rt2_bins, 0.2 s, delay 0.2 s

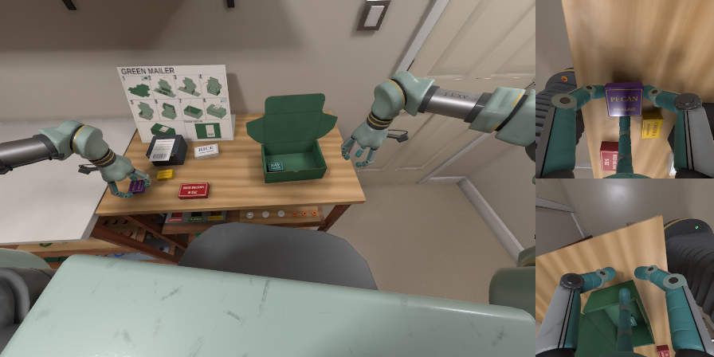R 531 -252 975, 0 0 -100, -79 61 0, 33, tips 0 -24 146, 21 12 147, -21 12 146. L 383 528 890, 0 0 -100, 72 69 0, 52, tips 0 35 146, 31 -19 146, -26 -15 145. Base. Head 6 56. Camera 96 9 1458, 55 6 -84, 11 -99 0

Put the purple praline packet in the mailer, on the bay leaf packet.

0 128 128 128 128 128 128 197 128 128 128 128 128 128 128 128 128 128 128 128 128 128 128 189 128 128 128 128 128 128 128 128 128 128 128 128 128 128
